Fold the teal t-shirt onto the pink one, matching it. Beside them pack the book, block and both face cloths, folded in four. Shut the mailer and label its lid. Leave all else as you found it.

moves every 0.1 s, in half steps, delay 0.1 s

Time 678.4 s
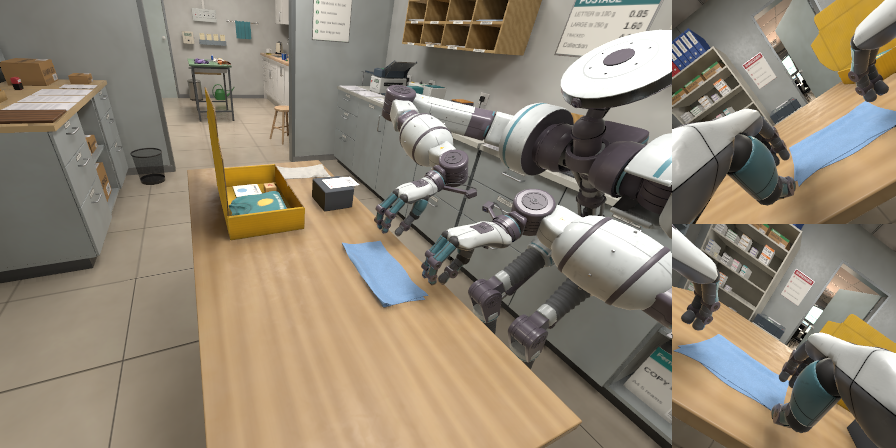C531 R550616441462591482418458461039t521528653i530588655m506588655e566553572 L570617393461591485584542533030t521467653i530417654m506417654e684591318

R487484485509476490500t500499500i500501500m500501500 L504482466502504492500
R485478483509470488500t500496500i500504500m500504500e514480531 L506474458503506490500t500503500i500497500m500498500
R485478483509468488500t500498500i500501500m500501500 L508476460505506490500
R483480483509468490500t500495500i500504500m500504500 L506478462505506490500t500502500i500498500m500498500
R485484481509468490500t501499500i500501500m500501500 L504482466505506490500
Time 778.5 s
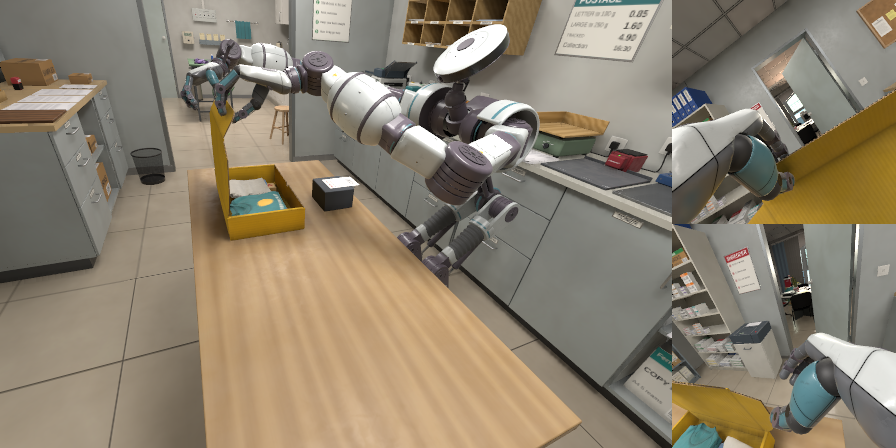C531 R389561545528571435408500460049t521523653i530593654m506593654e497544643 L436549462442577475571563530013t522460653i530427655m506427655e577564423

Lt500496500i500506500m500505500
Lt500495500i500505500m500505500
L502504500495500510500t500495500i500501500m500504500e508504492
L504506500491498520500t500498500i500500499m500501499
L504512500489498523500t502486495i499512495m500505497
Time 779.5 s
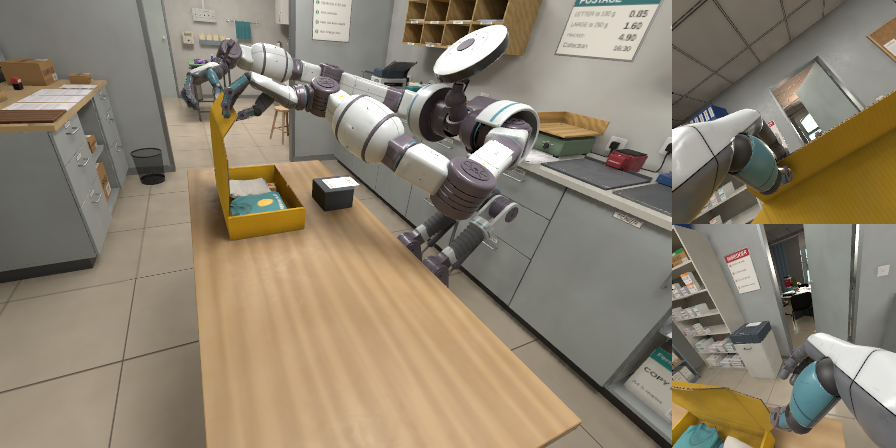C531 R389561545528571435408500460049t521523653i530593654m506593654e497544643 L437550462426559468554581524000t521452652i530435655m506434654e581574420

L494528496489500523500e510540499
L492530496489500523500
L490532493489500523500
L488534493491500524500
L488534493491498520500
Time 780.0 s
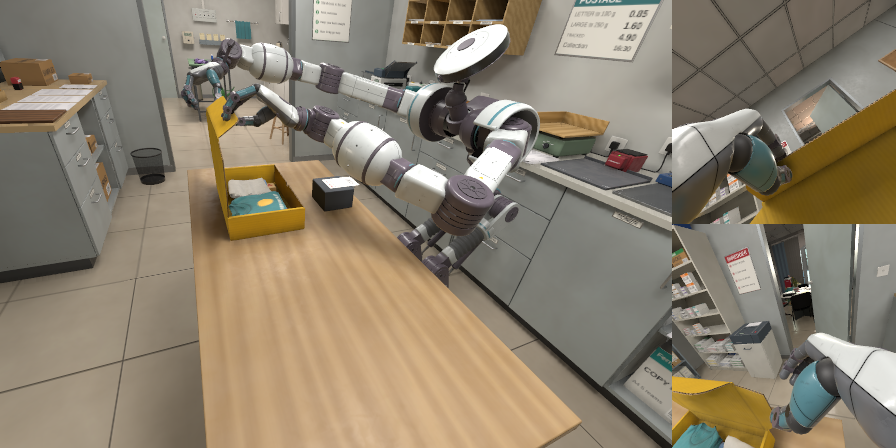C531 R390561545528571435408500460049t521523653i530593654m506593654e497544643 L436553462414537464534593514000t521451652i529435655m506434654e584585420

L486534493493498516500
L486534491493500514500e500528508
L486536491493500514500
L486534491495500514500
L486534491495500512500
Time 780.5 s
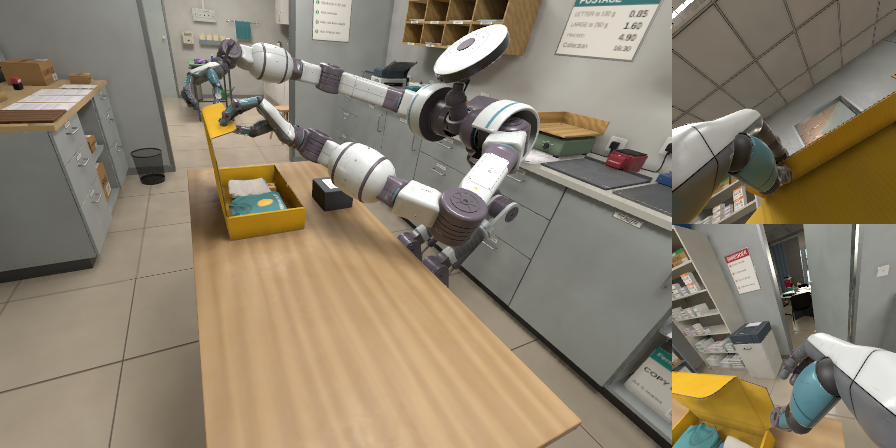C531 R390561545528571435408500460049t521523653i530593654m506593654e497544643 L434557461410520462518598508000t521451652i529435655m506434654e584594422

L488532493496498508500
L490532493498498504500
L490530493498500502500
L492530496
L492526496500500500500
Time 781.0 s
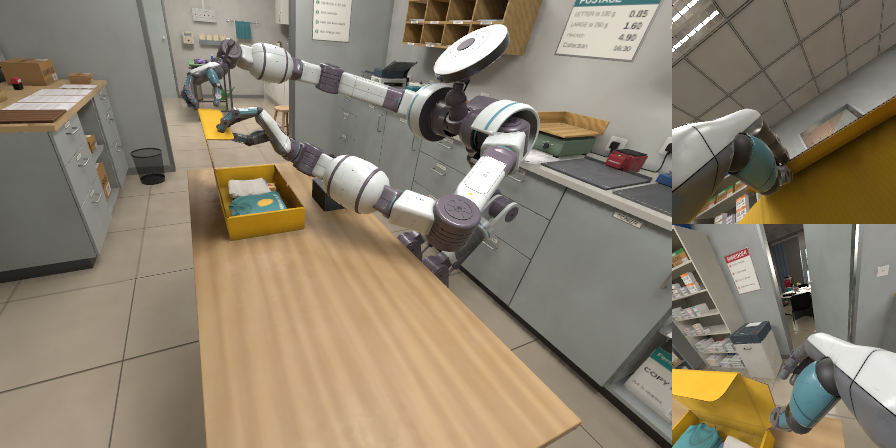C531 R390561545528571435408500460049t521523653i530593654m506593654e497544643 L432561461408510461509599504000t521452653i529435655m506434654e583599424

hold
L494518496
hold
L498516498t503474489i500520491m500509495
L504510500504498492500t501491497i500507497m500503498e504490492
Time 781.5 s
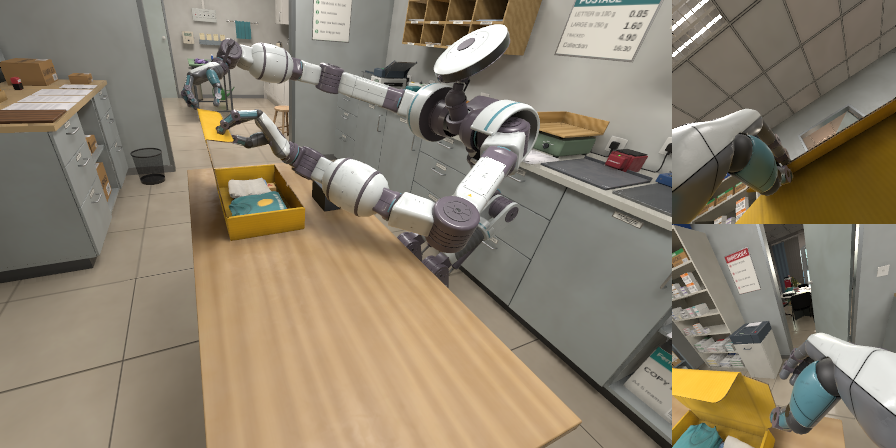C531 R390561545528571435408500460049t521523653i530593654m506593654e497544643 L432562461408508461508600503000t521453653i529435655m506435654e583600425

L510504501505498488500t501500500i502500500m501500500e507484488
L512498501505500488500t501500500i503499500m501499500
L512492503505500488500
L512490503507500486500t500500499i500501499m500501499
L510492503507500484500t500502499i500500499m500499499
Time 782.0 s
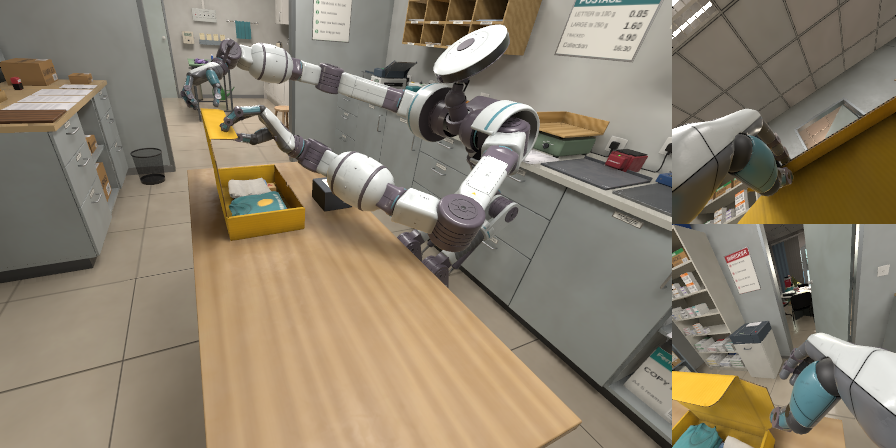C531 R389561545528571435408500460049t521523653i530593654m506593654e497544643 L435560462409517461516599507002t522454653i529432655m506432655e585597422

L508494502507500484500t500506500i500495499m500495499
L506492502507500484500t500503501m500496500
L508490502507500484500t500505501i501493499m499494500
L510490503507500484500i501495499m499495500
L512488505507500486500t500507500i501492499m499492500
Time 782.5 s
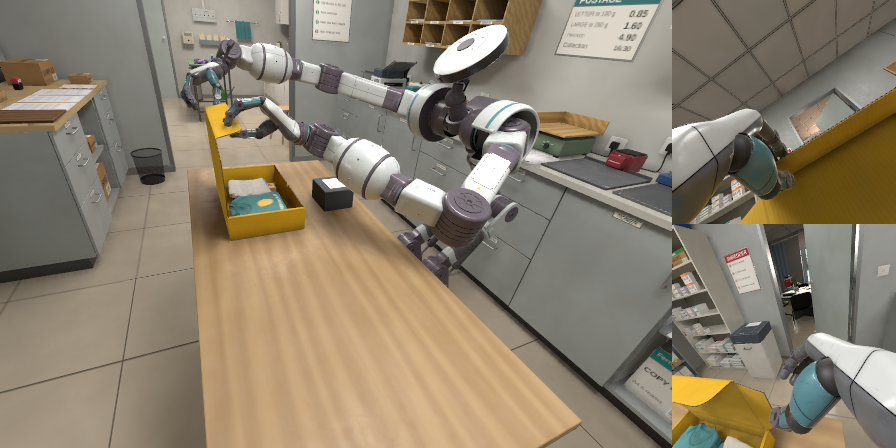C531 R389561545528571435408500460049t521523653i530593654m506593654e497544643 L438558463413532463529595512016t521459653i529423654m506424654e585592420

L514486507507500486500t500504500i501495500m500495500e500470492
L518486507505500486500t500506500i500495501m500495500e505470490
L522482507507500486500i500499501m500498500e507470490
L532476504513506483500t500507500i500497500m500497500e519466481
L544472497517512479500t500504500i500499500m500499500e536460470
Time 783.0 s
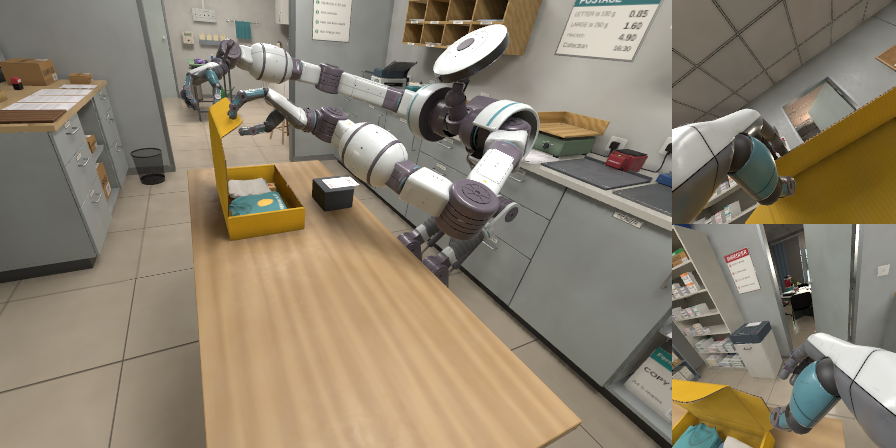C531 R389561545528571435408500460049t521523653i530593654m506593654e497544643 L442555464417543465540590517030t521467653i530416654m505416654e586585418

L559466487519516479500t500506500i500496500m500496500e556454459
L565464484519516481500i500496500m500496500
L545478491513510487500t500502500
L516492497
hold
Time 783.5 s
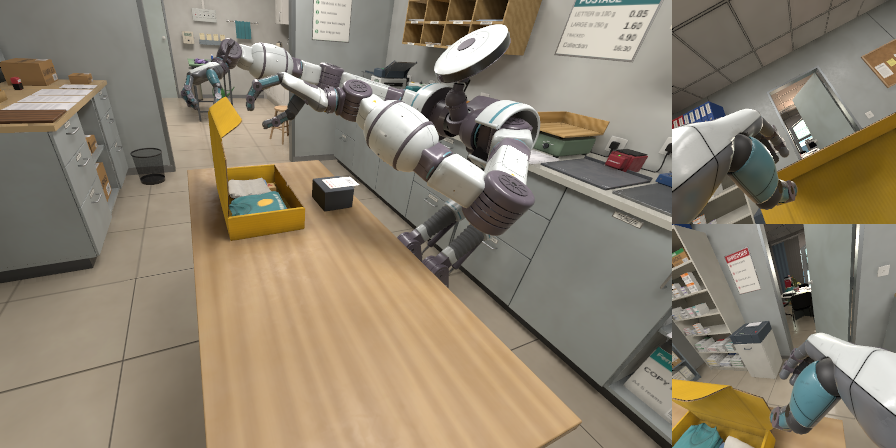C531 R390561545528571435408500460049t521523653i530593654m506593654e497544643 L456548462422561482556579524042t521473653i530411654m505411654e598575410

hold
hold
hold
hold
L500500500
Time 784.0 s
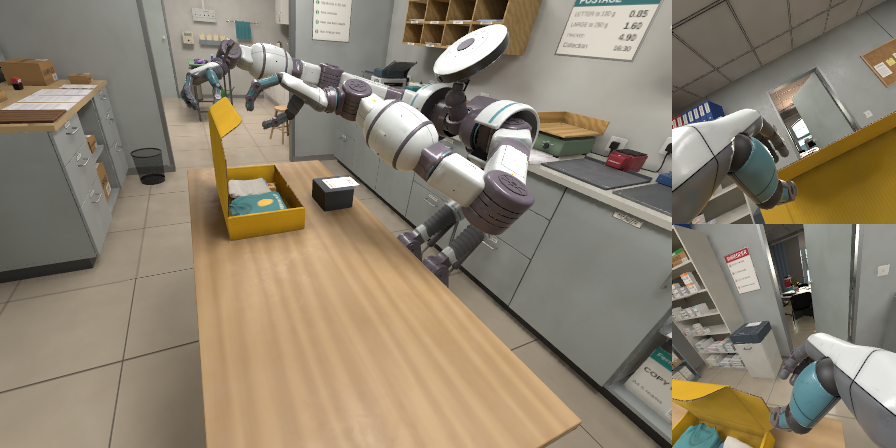C531 R389561545528571435408500460049t521523653i530593654m506593654e497544643 L456548462423561482556579524042t521473653i530411654m505411654e598575410

hold
hold
hold
L509500476508506492500t500501500
L517500453519510485500i500499500m501499500
L521500441525512483500e556476473
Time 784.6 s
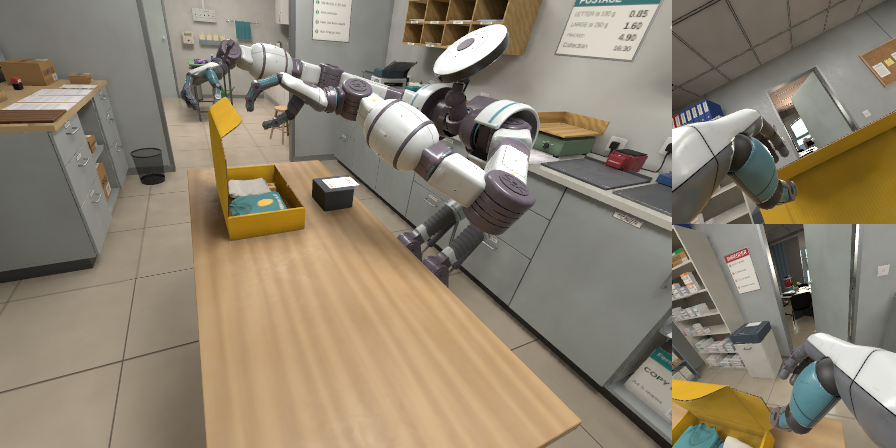C531 R389561545528571435408500460049t521523653i530593654m506593654e497544643 L456548462423562483557578524042t521473653i530411654m505411654e600575409

L521502443525512483500t500501500i500498500m500499500
L519502445523512483500m500499500
L517506447523512483500t500502500m500499500
L515508447523512483500m500499500
L515508447525512483500i500499500m500499500
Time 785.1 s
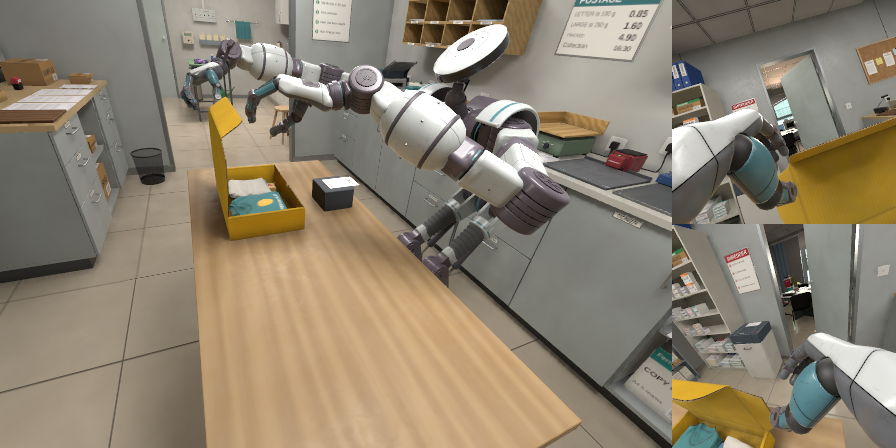C531 R389561545528571435408500460049t521523653i530593654m506593654e497544643 L462550447435575507573560533046t521475653i530409654m506409654e612570403

L515508447525512483500e531484490
L513510449523512483500m500499500
L507514444525510483500
L498522438527508484500t500501500m500499500
L486526431529506484500
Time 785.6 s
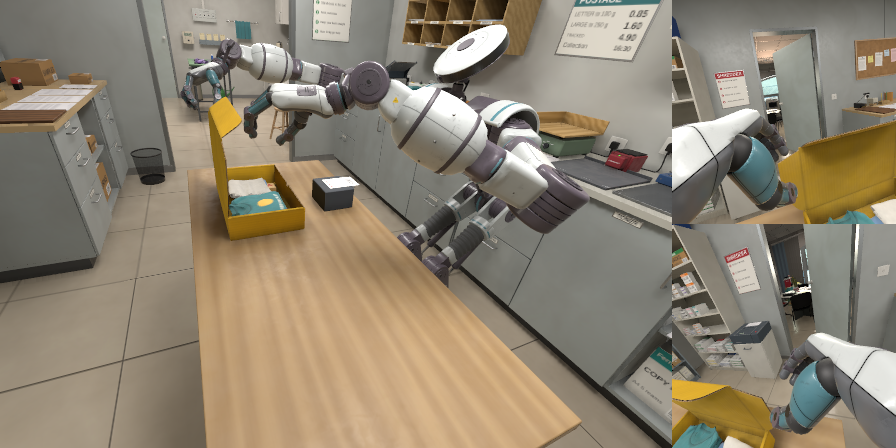C531 R389561545528571435408500460049t521523653i530593654m506593654e497544643 L466553434449580531584540536048t521476653i530408654m506408655e618567401

L474528430529506484500i499499500
L464528436527504484500
L457522447527504484500i500499500
L452516463523502485500e430486526
L447510475517500487500
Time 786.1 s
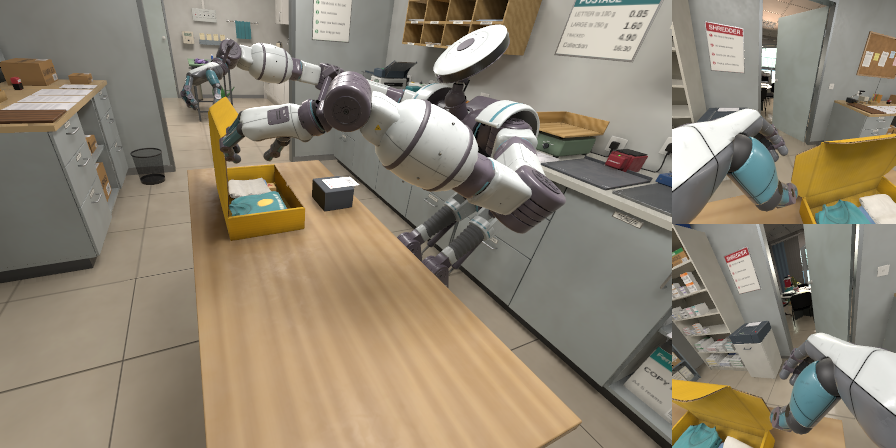C531 R389561545528571435408500461049t521523653i530593654m506593654e497544643 L460559418462576553590518539049t521477653i529407654m506407655e607570405

L443504479515500487500
L443504483513500489500
L463504490506498492500
hold
hold
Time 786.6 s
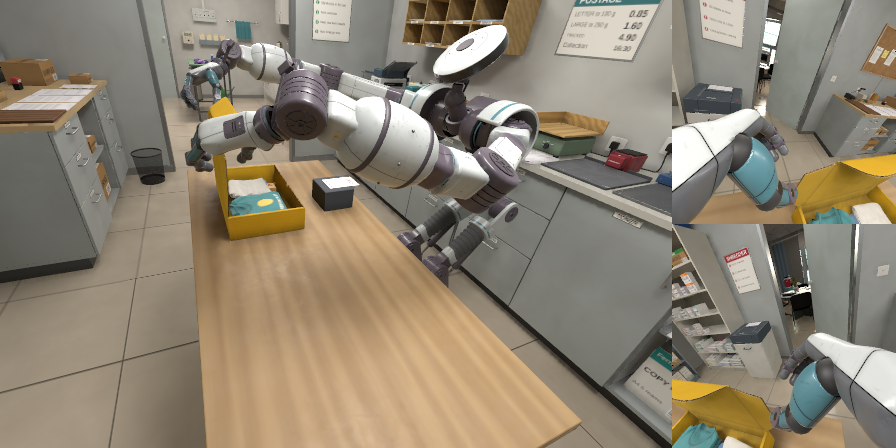C531 R389561545528571435408500461049t521523653i530593654m506593654e497544644 L446561412473570566592500538050t521477653i530407654m506407655e588564415

hold
R507510488t500502500i500499500m500498500 L499510510t501498500i500501500m500502500
R511524479t500504500i500496500m500496500 L495522522t501496500i500504500m500504500
R513530475m500496500 L493528524m500504500
R515526475t500504500i500496500m500495500 L495526522t500496500i500504500m500504500
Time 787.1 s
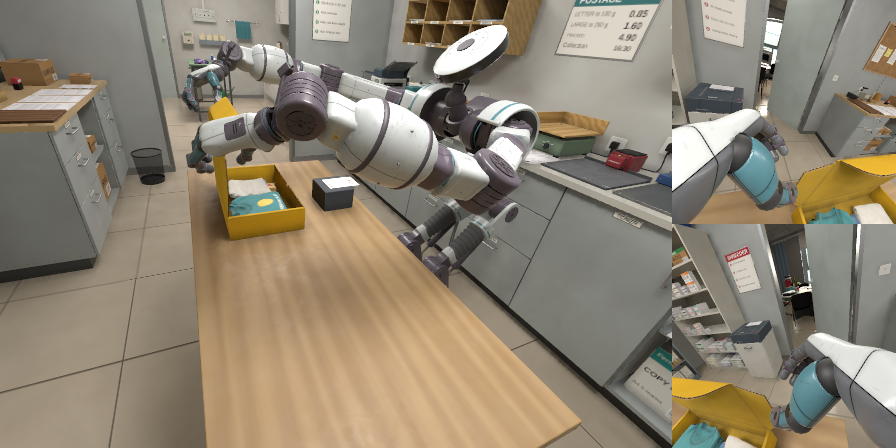C531 R391563543528571435408500460046t521525654i530592654m506591654e497545644 L445563414472571565592500540046t521475653i530408654m506409655e589566414

R515524475t500504500i500496500m500496500 L497524520t500496500i500504500m500504500
R513524477t501504499i500498500m500499500 L497522520i500502500m500501500
R511524479t501516496i500491498m500495498 L495522520t501485497i500509498m500505498
R509524478t500502500i500499500m500497500 L491524522t500499500i500502500m500503500
R509522478t499500501i500498501m500496501 L491524522t499499501i500502501m500504501e500506500
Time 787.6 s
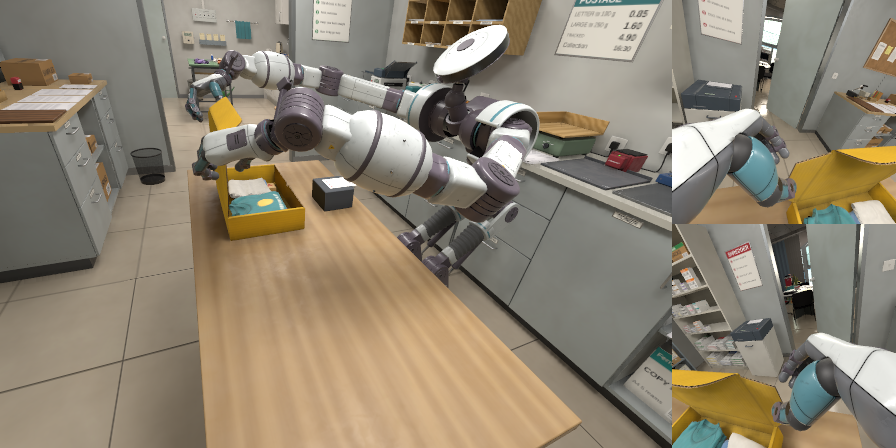C531 R394570536528571435408500460030t522534652i530584654m506586654e497547645 L444570420472571565592500540032t522467652i530415654m506414654e590570414

R509522478t499498502i500499501m500497501 L491524522t499501501i500501501m500503501
R509524478t500502500i500496500m500495500 L491522520t500497500i500504500m500505500
R509524478t500504500i500495500m500495500 L491522520t500496500i500505500m500506500
R505518484t500505500i500496500m500495500 L491518516t500496500i500504500m500505500
R505512488i500496500 L495512510t500497500i500504500
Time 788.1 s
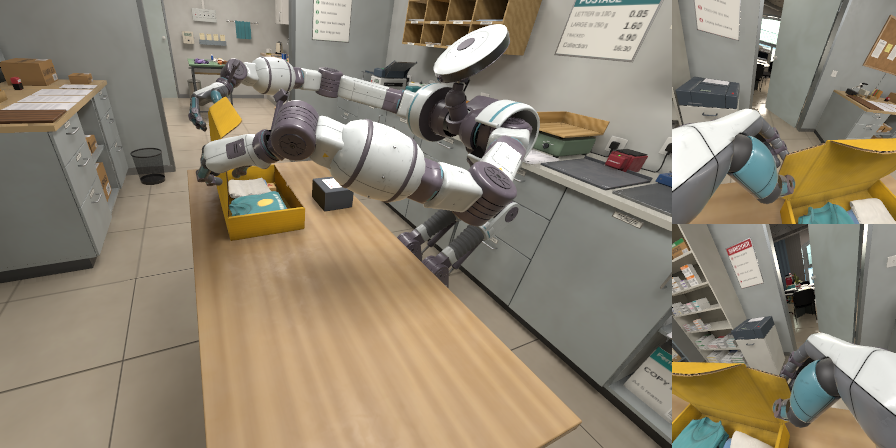C531 R397576530528571435408500460022t521537653i530580654m506578655e497549645 L442576426472571565592500540022t522463653i530420654m506422655e590573414

Rt501506498i500496499m500497499 L498506506t500497499m500502499
Rt501515496i500490497m500494498 Lt501488496i500508497m500505498
Rt500498500i500501500m501500500 Lt500499500i500501500m499500500
Rt500502500i500499500m500499500 Lt500498500i500502500m500501500
Rt501512496i499492498m500496499 Lt499507502i500496501m500499501
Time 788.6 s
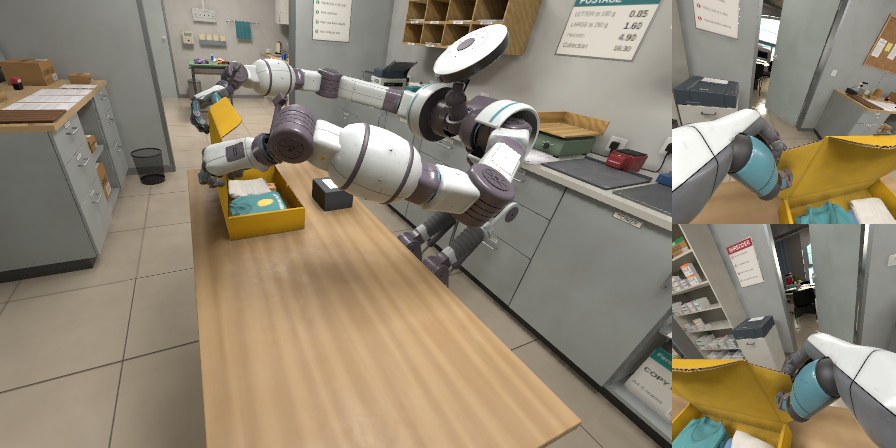C531 R397578529528571435408500460004t522548651i530572653m506572653e497549644 L441578427472571565592500540007t522454651i530428653m506427653e589574415

Rt503528488i499481493m500490496 Lt500501502i500501501m500502501
R500500500t499492503i500505502m500501501 Lt500498500i500501500m500501500
Rt500502500i500499500m500499500 Lt502481494i500512496m500506497
Rt502515494i500491496m500495498 Lt500498500i500502500m500501500
Rt503522491i500486495m501493497 Lt500495499i500503500m500502500
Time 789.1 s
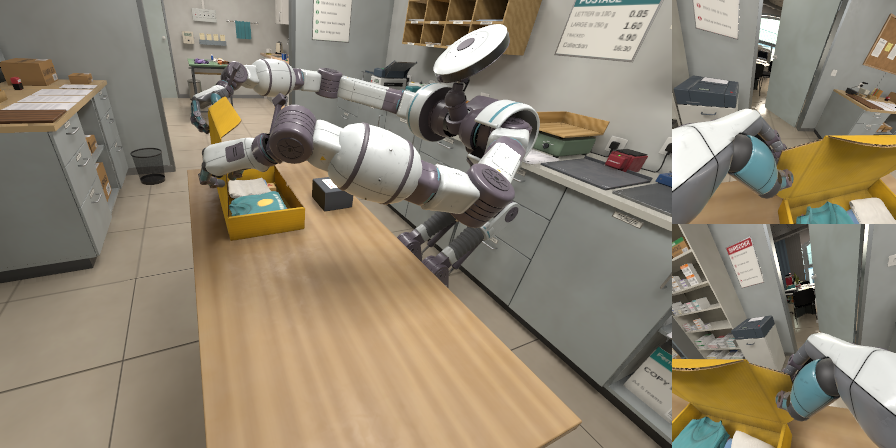C531 R397578529528571435408500461003t522548652i529571653m506571654e497549645 L441578427472571565592500540003t522452652i530430653m506429653e589574415

Rt502515494i500491496m501495497 Lt501487495i499508497m500505498
R500500500t502518493i500488496m501493497 Lt503478491i499514494m501507496
Rt503526488i500482493m500490496 Lt504472487i499518491m501509495
Rt504527487i499482492 Lt504472487m501509496
Rt504528486i499481491m500489495 Lt504471486i500519491m500510495
Rt504529486i499481491m501489495 Lm500511496
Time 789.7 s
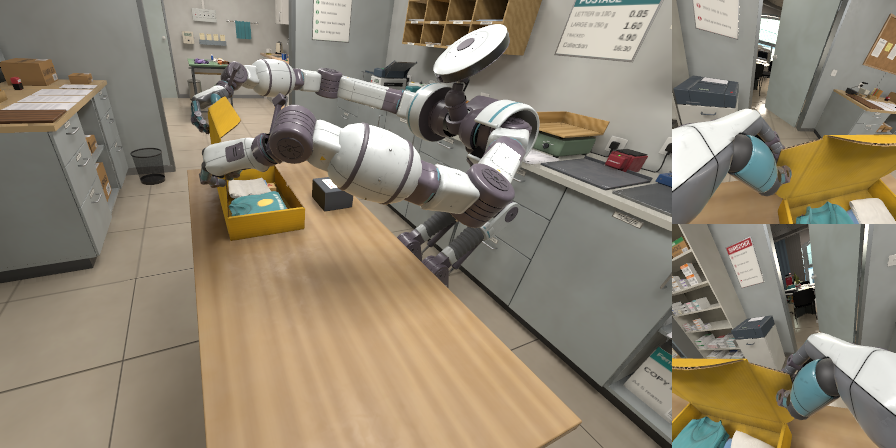C531 R397578529528571435408500461000t522552651i529569653m506569653e497549645 L441578427472571565592500540000t522449651i528432653m506431653e589574415

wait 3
R500500500
hold
hold
L500502500
hold
R500502498
hold
hold
R506500500500512498500 L504502502500488500500
R512502503500524498500 L508502504500478500500
